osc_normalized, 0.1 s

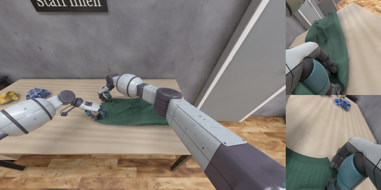R 795 323 828, -2 -4 -100, 27 96 -5, 32, tips 21 32 153, 30 84 155, 6 85 154. L 618 338 828, 1 -7 -100, -22 97 -7, 33, tips 21 -31 153, 30 -85 155, 6 -84 154. Base. Head 0 43. Camera 197 0 1451, 73 0 -68, 0 -100 0

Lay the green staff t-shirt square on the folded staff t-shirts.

[0.000, 0.004, 0.005, 0.006, -0.007, -0.019, 0.45, 0.000, 0.000, 0.000, 0.000, 0.000, 0.000, 0.000, 0.000, 0.000, 0.000, 0.002, 0.003, 0.007, 0.000, 0.002, 0.45, 0.000, 0.000, 0.000, 0.000, 0.000, 0.000, 0.000, 0.000, 0.000, 0.000, 0.000, 0.000, 0.000, 0.000]
